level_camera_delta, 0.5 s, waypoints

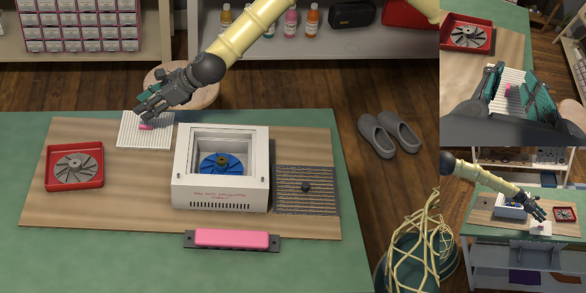R -181 1225 1387, -75 66 9, 11 -1 99, 42. Base. Camera 1332, 1 70 71, 100 -2 0

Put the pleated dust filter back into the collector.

R495524505500493505500 B500500500
